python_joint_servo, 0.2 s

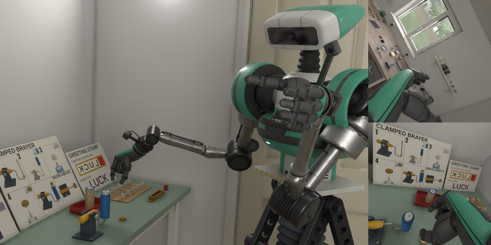R joints -17 26 36 106 12 -68 58, 351 -589 171, 31 8 -95, 27 -96 1, 26, tips 15 18 124, 15 75 126, 6 43 74, -10 40 66, -21 40 59. L joints 30 -11 28 136 -11 -64 84, 475 420 608, 98 -9 15, -11 -98 14, 96, tips 15 12 123, 21 -106 124, 4 -106 125, -13 -107 122, -28 -104 102. Torso joints 437. Base. Camera 945 1005 658, -47 -87 -15, -88 47 5
right.servo_j([-0.293, 0.449, 0.633, 1.857, 0.213, -1.191, 1.011])
right.gripper.move(0.026)
right.move_thumb(0.015, 0.018, 0.124)
right.move_index(0.015, 0.075, 0.126)
right.move_middle(0.006, 0.043, 0.074)
right.move_ring(-0.010, 0.040, 0.066)
right.move_little(-0.021, 0.040, 0.059)
left.servo_j([0.519, -0.189, 0.480, 2.378, -0.184, -1.109, 1.461])
left.gripper.move(0.096)
left.move_thumb(0.015, 0.012, 0.123)
left.move_index(0.021, -0.106, 0.124)
left.move_middle(0.004, -0.106, 0.125)
left.move_ring(-0.013, -0.107, 0.122)
left.move_little(-0.028, -0.104, 0.102)
torso.move(0.437)
base.move(0.000, 0.000, 0.000)

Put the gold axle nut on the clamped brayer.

right.servo_j([-0.270, 0.445, 0.687, 1.823, 0.332, -1.213, 0.689])
right.move_thumb(0.015, 0.017, 0.124)
right.move_ring(-0.010, 0.039, 0.066)
